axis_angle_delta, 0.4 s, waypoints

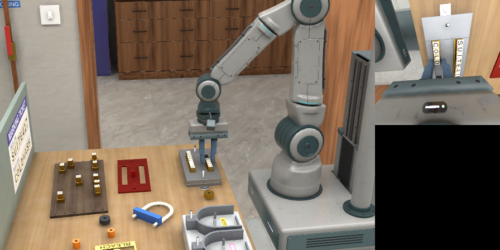R 315 -66 40, 0 0 -100, 100 -1 0, 21. Base. Camera 578 1313 737, -13 -91 -39, -99 14 0

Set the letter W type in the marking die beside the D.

position: 2.8 -0.7 4.9; rotation: 0.60 0.41 0.69 0.1
